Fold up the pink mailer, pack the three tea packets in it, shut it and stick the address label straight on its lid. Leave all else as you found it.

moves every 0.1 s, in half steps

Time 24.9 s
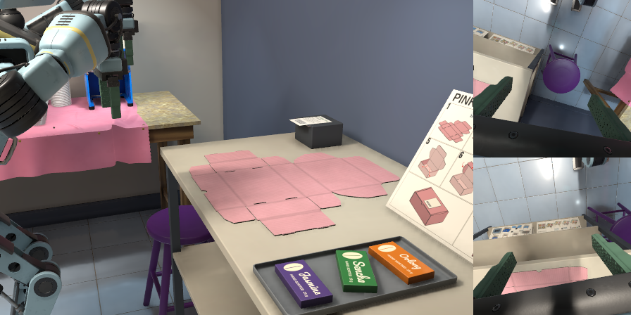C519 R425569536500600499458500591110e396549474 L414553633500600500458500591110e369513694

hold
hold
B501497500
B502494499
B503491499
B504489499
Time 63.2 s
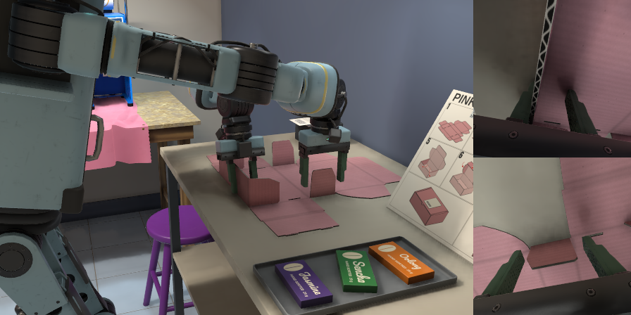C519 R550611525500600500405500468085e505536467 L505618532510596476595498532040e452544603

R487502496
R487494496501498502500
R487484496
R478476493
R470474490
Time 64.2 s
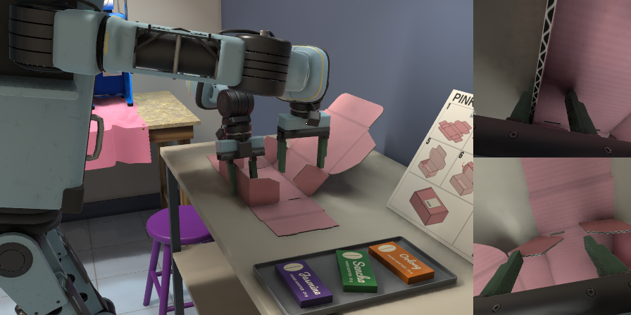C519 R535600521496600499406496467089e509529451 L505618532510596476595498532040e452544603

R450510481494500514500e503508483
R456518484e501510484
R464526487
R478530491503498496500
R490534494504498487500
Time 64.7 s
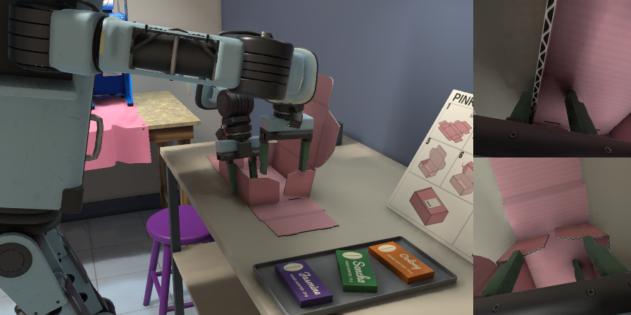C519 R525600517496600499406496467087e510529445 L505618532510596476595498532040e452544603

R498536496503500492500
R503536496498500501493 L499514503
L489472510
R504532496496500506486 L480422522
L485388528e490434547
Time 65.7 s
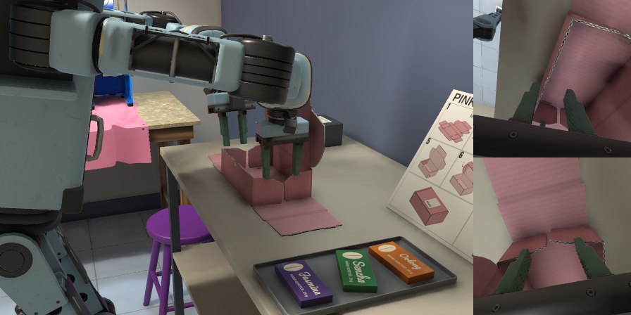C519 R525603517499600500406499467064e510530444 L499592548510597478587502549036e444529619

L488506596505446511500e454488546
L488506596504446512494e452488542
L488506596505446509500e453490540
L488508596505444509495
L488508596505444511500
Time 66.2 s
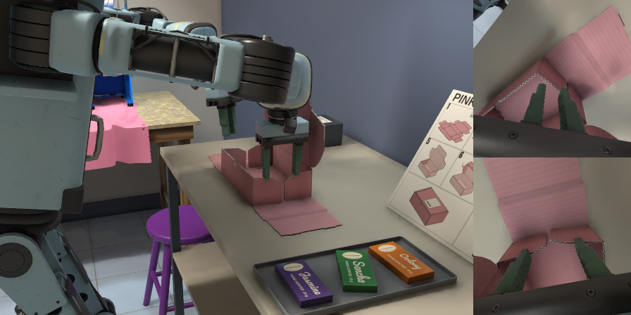C519 R525603517499600500406499467063e510530444 L495593574511599487551506586020e431527630

L488508596505446511496
L490520595505446511500
L493530593505446509500
L497538591505446509500e476504510
L498546589505446511500e485506505
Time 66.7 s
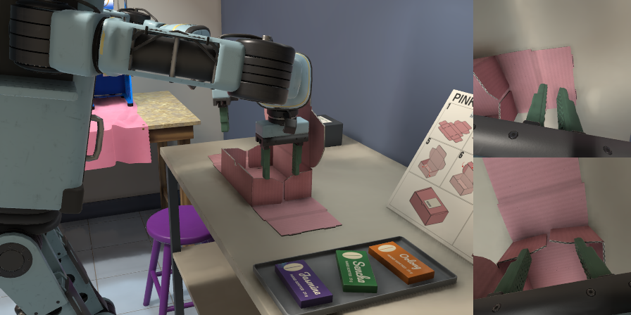C519 R525603517499600500406499467063e510530444 L492599600506600496501504600016e421528636

L498552584505448509500e492512502
L497560573505454509500
L499566547504472504500
L503574519503488501500
L504556503
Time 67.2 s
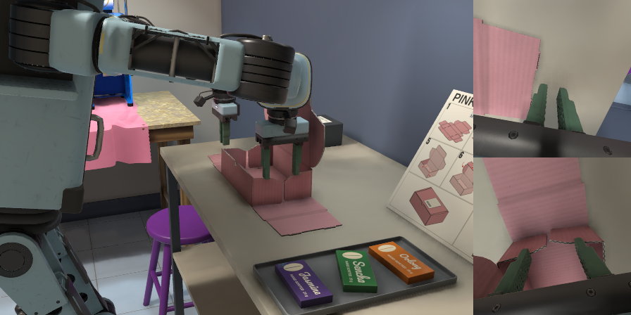C519 R525603517499600500406499467063e510530444 L491616615501600500467501594016e421534635

L504530498
L502518499500500500500
L502518499
L503514501
hold
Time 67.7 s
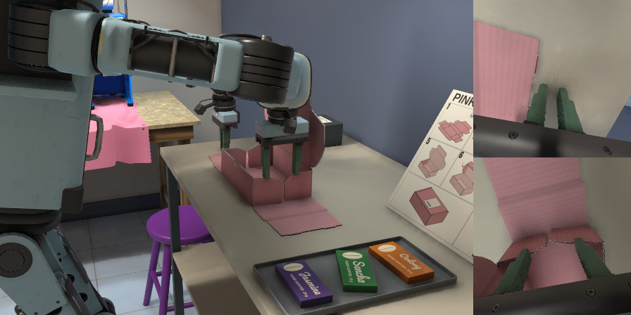C519 R525603517499600500406499467063e510530444 L491620615501600500467501594016e422536634

L503514501501500502500
hold
L504514500
L507510496
L512506492500498500500
L515504486
L515504481500500500500
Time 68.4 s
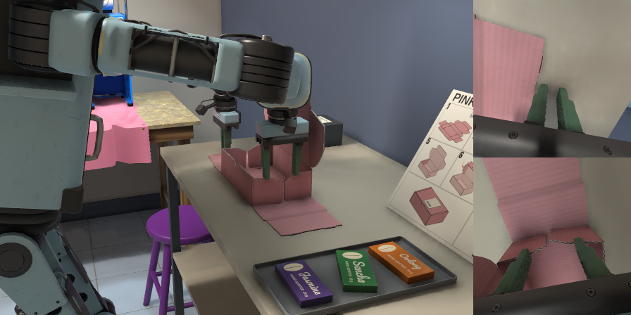C519 R525603517499600500406499467063e510530444 L492620614501600500466500594015e423536633

L511500486
L505492493
L506472495
L507454487
L512446476e506472504
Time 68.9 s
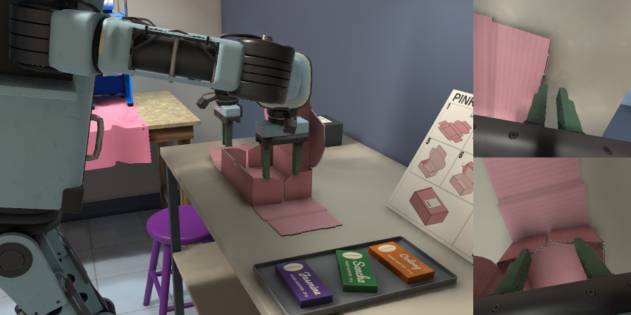C519 R525603517499600500406499467064e510530444 L493613612500600501466499594015e423534633

L515450472
L505478497
L492514529
L490550534
L496568518
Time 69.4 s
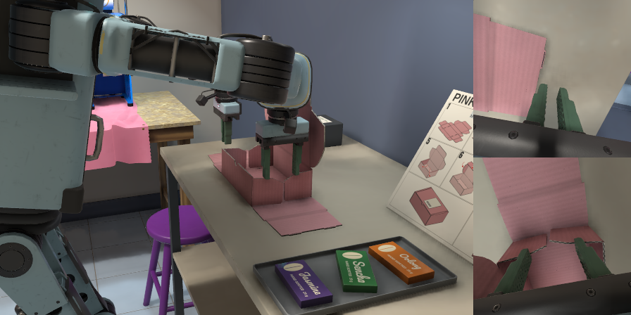C519 R525603517499600500406499467063e510530444 L492615614500600500466500594016e422533634

L504550496
L510514479497500499500
L512482471487500496500
L513462469473500491500
L518458455464500487500e479490513
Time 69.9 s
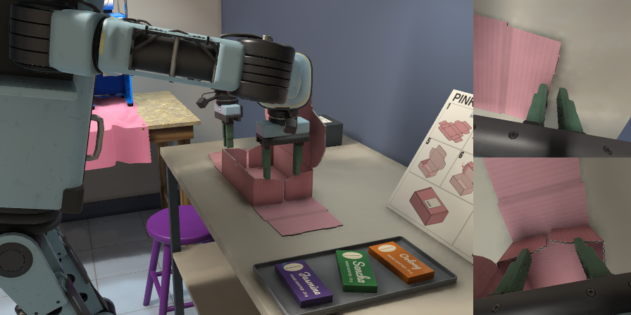C519 R525603517499600500406499467063e510530444 L494613608505599487466514593016e422535634

L519466457464500487500
L519474454468500489500
L518486455471500492500
L516506465479500495500
L511522474488500495500
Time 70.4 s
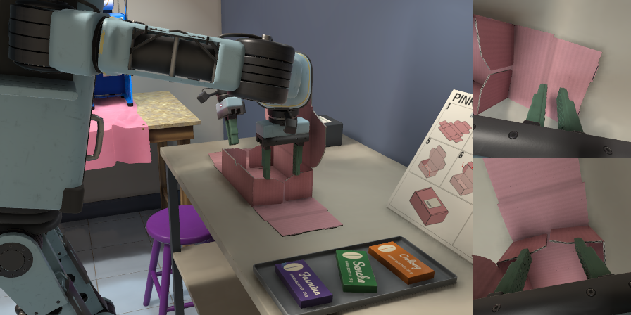C519 R525603517499600500406499467063e510530444 L499609597513592463469539586016e419537635

L506520486
hold
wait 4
L504504503498500501500
hold
hold
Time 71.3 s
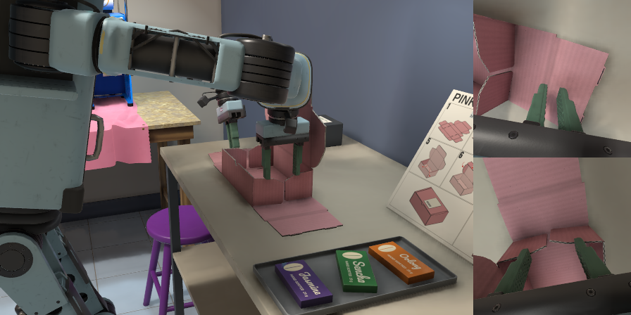C519 R525603517499600500406499467063e510530444 L499611596514591461469541586016e419539634

hold
L492504538520500508500
L480504575539500514500
L479502582541500515500e507470505
L481506568536500513500e510476502
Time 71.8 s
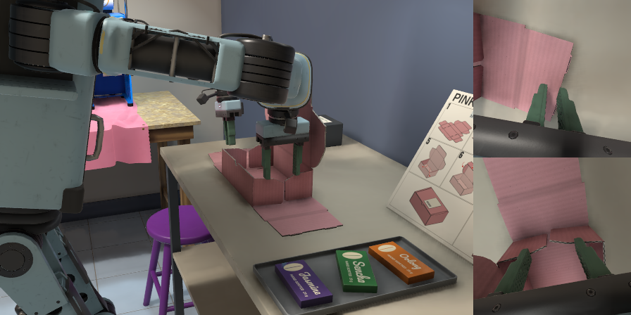C519 R525603517499600500406499467063e510530444 L495612608507598482467520592016e420534635

L489510546525500510500
L496514522515502508500
L499526507513502507500
L503536501513500504500
L504536498
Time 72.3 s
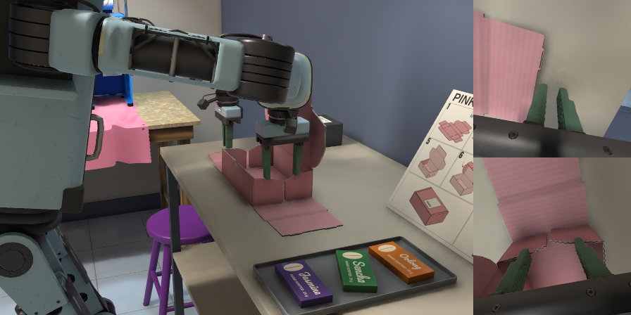C519 R525603517499600500406499467063e510530444 L493617614500600499467501594016e424535633

L502526499503500501500
L500514500
hold
hold
L504506496
L506506490
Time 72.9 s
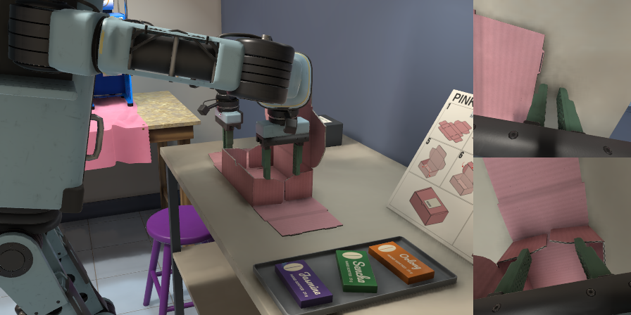C519 R525603517499600500406500467063e510530444 L493620614500600500466500594015e424536632

L508506485
L511506481
L508502485
L506496490
L506480486490502498500
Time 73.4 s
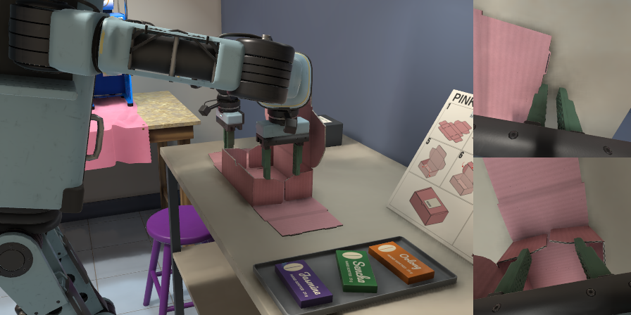C519 R525603517499600500406499467063e510530444 L494619612500600501466499594015e426536632

L510466479484502495500
L513462473478500491500
L516466465472500489500
L518476455470500490500
L519484448470500490500e495504503
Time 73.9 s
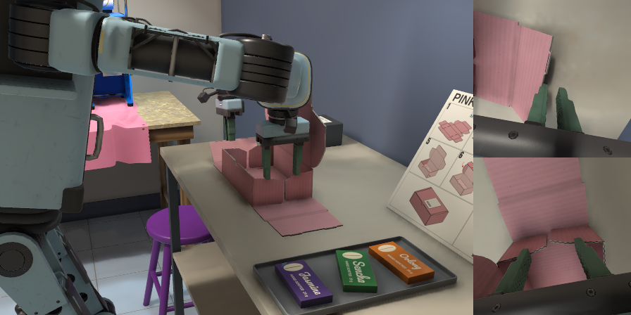C519 R525603517500600500406500467063e510530444 L496610607506598482467519592014e421534635

L520492443470502490500e500508500
L522496451473500491500
L519508461478500493500
L512522471487500496500
L507518483
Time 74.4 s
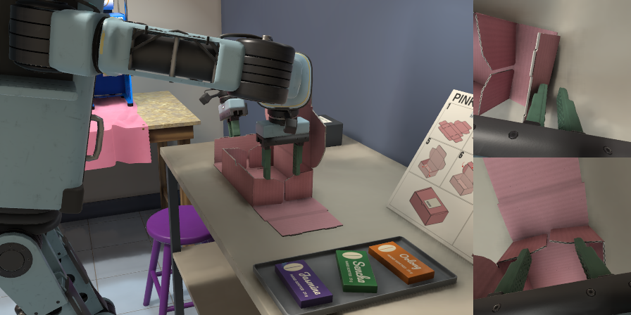C519 R525603517499600500406499467063e510530444 L500610596513592463470540587016e421538634

L504510494
hold
hold
hold
L506488495504494491511
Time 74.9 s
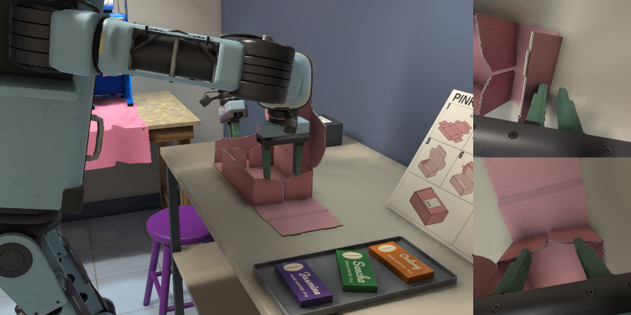C519 R525603517499600500406499467063e510530444 L500611595513592462470540586016e421539633

L511472490510490479522
L514462484511490474500
L518464478512488476514
L520468472512488476500
L521474467511490474511
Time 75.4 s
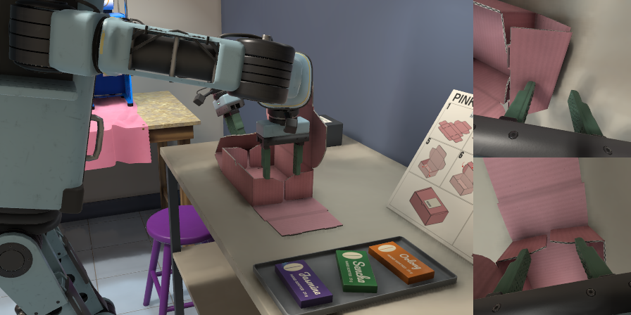C519 R525602517499600500406499467065e510530444 L503602590536590475469537587049e416535637

L521480462510490475500
L524486459511490477500e514506493
L526490453512490476500
R501524497500500500506 L527496448511490477500
L527506444506494486500
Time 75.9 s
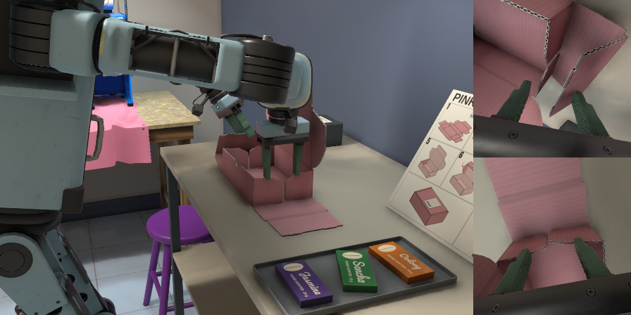C519 R525603517500600500406500467064e510530444 L509598578558581488469535588060e420538634

L528514445504498496494
L522524460508500503500
L514530475512500505492
R501528497 L510536484513500507500e532508475
L505542484513502509495e532508475
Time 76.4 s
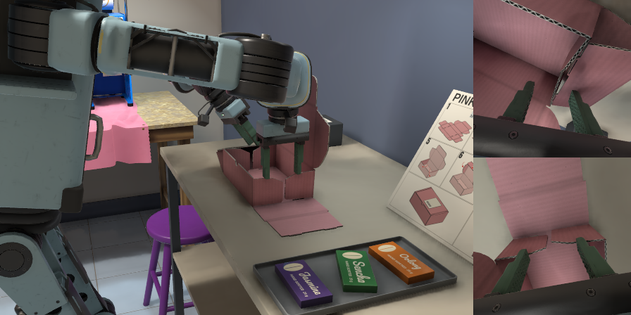C519 R525602517500600500406500467068e510530444 L513600571558581499467525591051e430542627

L505546484514502511500
L503550483513502512492
L502564486513504512500
L500576487511504512486
R507504501 L507504501500500500500
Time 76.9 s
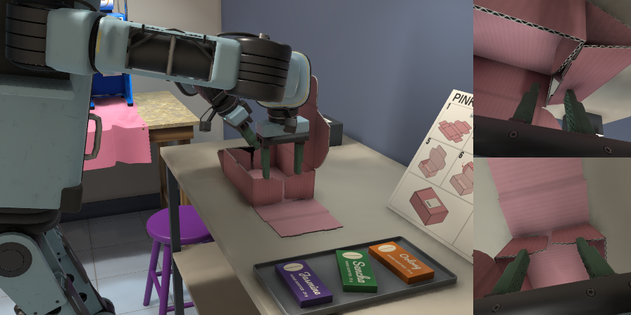C519 R525602517500600500406500467068e510530444 L513601572554582519464502593032e438541621

L511504495493502499510
R509506500
L505504502493500499500
hold
L508502503
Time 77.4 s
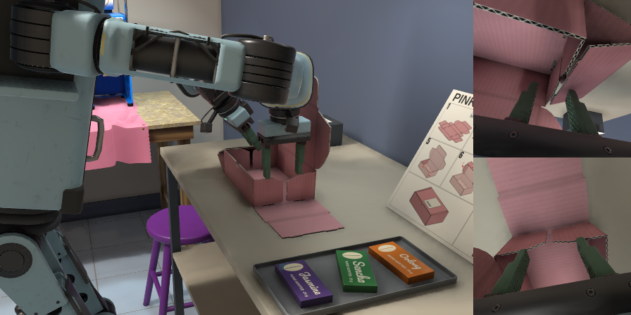C519 R526602517499600500406499467069e510530444 L514602571554582519465502593042e438542621

hold
hold
hold
hold
R500514500500500500494 L496476515487504502481
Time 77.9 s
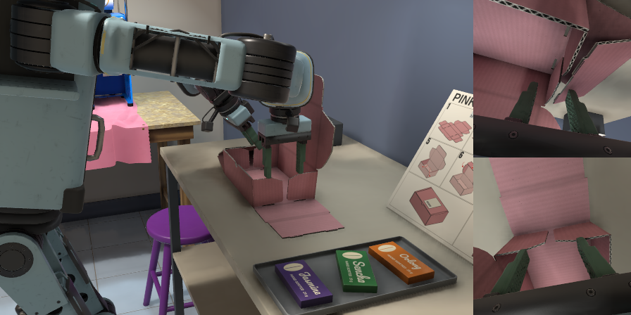C519 R526602517500600500406500467070e510530444 L514601571554582517465504593042e437542622

R498518501500500500496 L492446533476508501488e451460549
R497520499 L487446549468508498500
R496526497 L483464560462506495495
L480486566457504490500
L480502566455502487507
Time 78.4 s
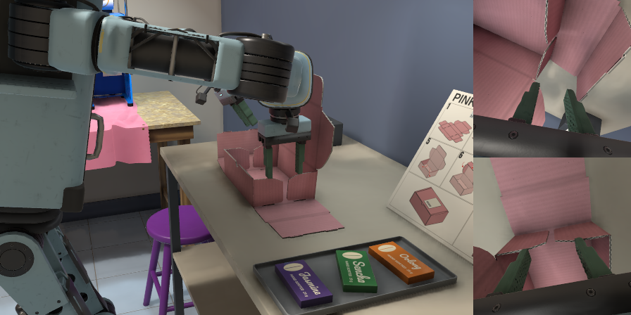C519 R526602517501600501406501467065e509530444 L510589585558580488471534590037e417534636

L482524554455500487500
L489536539457500486507
L494544523463500489500
L496546515470500490500
L498548510473500491500e480540492
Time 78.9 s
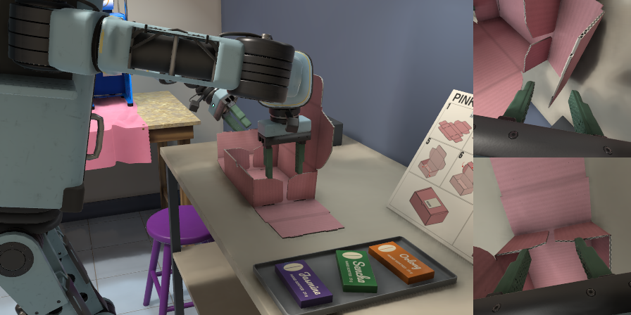C519 R526602517501600500406501467064e510530444 L507598594567564462477566571051e402537640

L499536507481498494500
L499518503492500497500
L502502499497500499500
hold
L502502499500500500503
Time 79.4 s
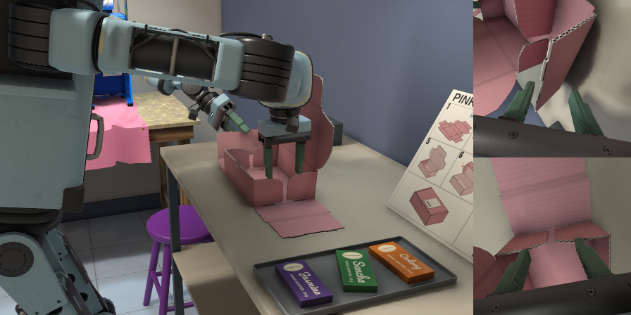C519 R526602517501600500406501467064e510530444 L507602596569558457479573565051e400542639

R496524496 L498494510
R493524495 L491480527503500501500
L489478530
L492490524500498500505
L492508520
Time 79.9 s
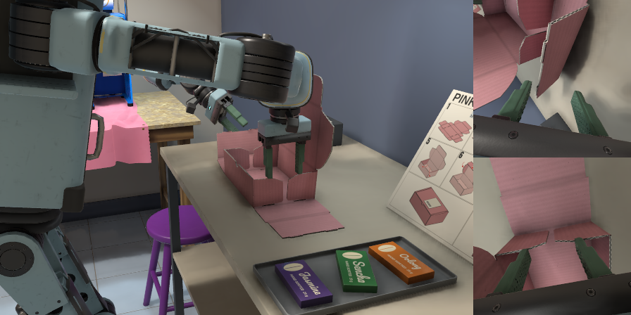C519 R526602517501600501406501467065e510530444 L505599601569559458478573565059e396540640

L494518519497500499503
L496522513495500498500
L498522505
L504528491496500497500
L510540475495500498500
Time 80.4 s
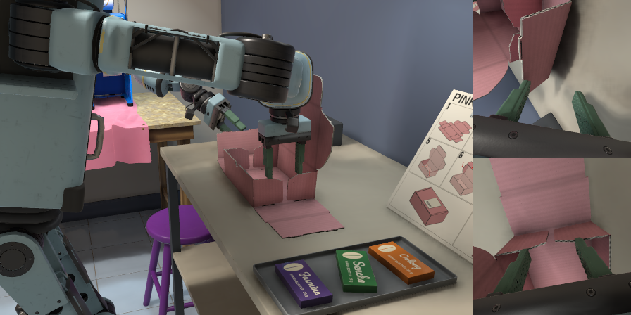C519 R526602517501600500406501467065e510530444 L504604603570556456480575563062e394545639

L513538460495500498500
L518518446497500499503
L520506443e539490498
L519502445
L515500454
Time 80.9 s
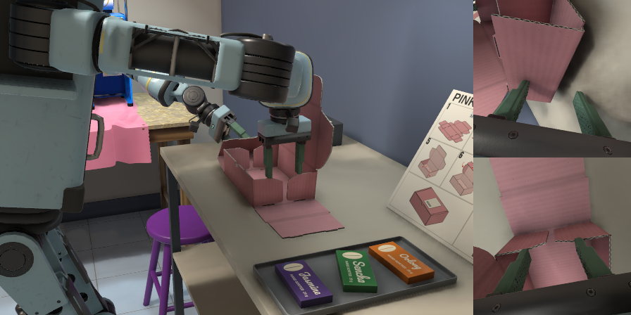C519 R526602517501600500406501467064e510530444 L508610590571554455480577561064e403547637

L513496460500502500492
L511490465501502502500
L509482473504500503497
L509476473511500504500
L509476473519500506500
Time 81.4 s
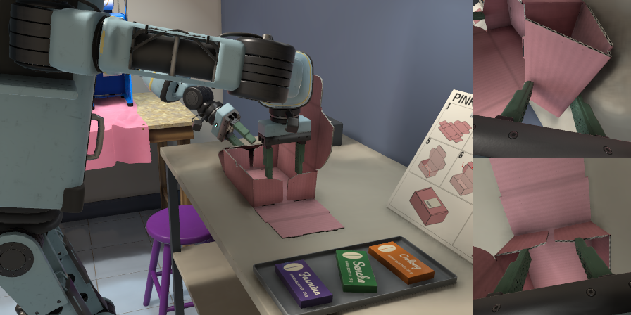C519 R526602517501600500406501467064e510530444 L511605581570557456480574564054e408545636

L511480472527500509500
L513482469532500511500e537504485
L514486466536500513500
L516490465538500512500
L516500465539500511500
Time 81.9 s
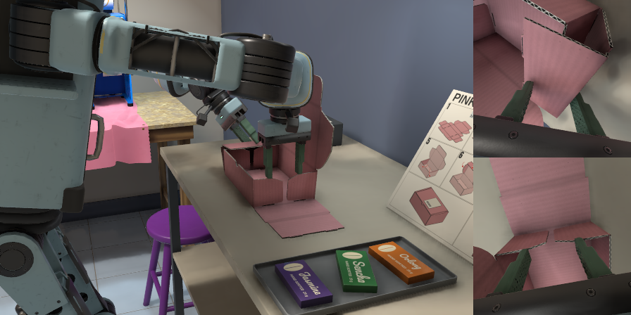C519 R526602517501600500406501467065e510530444 L514601573563574476473550583054e418546632

L514510466540500513500
L509514473530500510500
L504510487513500504500
L501506497504500503500
hold
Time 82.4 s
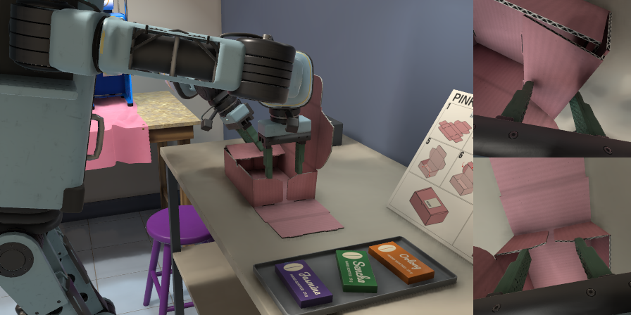C519 R526602517501600500406501467064e510530444 L515603567558581493470529591054e429548625

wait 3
L500502500
hold
hold
L501500497
L504502494501500502496
L504506494508500503500
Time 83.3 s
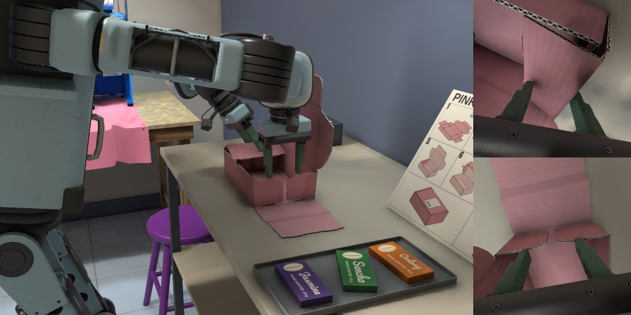C519 R526602517501600500406501467064e510530444 L515603567558581493470529591054e429548625

L504514496516500505492
L504518494519500506500
L503520492519502506492
L502530495520502508500e526502476
L501540497520502508490e525506474
